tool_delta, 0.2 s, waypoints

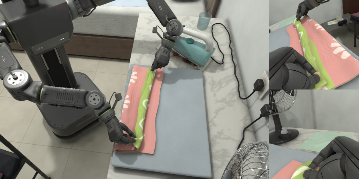R -6 739 339, 74 66 -10, -2 -14 -99, 0, tips 16 32 104, 14 45 104, 5 38 53, -9 36 47, -18 35 42. L 87 739 711, -37 93 6, 16 0 99, 0, tips 14 -45 101, 12 -57 105, 5 -38 53, -8 -36 47, -18 -35 43. Camera 1555, 0 79 61, 100 0 0

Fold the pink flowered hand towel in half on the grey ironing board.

R500502501499500500501t503536478i507470479m500500500r500499500l500500500 L499501500500500500500t504475482i507534482m500501501r500500499l501501501
